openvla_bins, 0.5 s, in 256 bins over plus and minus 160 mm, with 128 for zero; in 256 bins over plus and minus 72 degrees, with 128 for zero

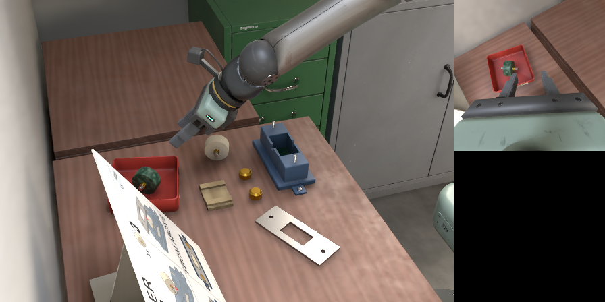R -87 -37 1135, -65 51 56, 20 -61 77, 50. Camera 774, 0 -79 -61

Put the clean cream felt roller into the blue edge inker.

177 116 168 127 117 117 116
